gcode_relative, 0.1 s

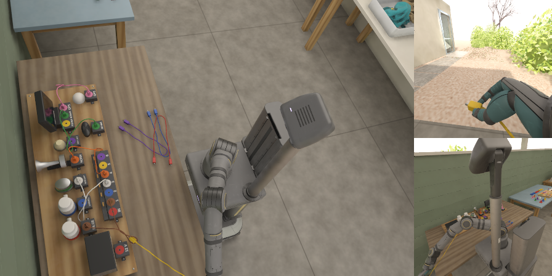R 144 607 71, -65 18 -74, 26 96 0, 3, tips 13 28 104, 13 50 105, 5 38 53. Base. Camera 539 504 1556, -29 -40 -87, -93 31 17

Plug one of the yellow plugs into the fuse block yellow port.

G91 G1 X3.9 Y-6.5 Z8.0 A0.0 B0.0 C0.0 S0.0
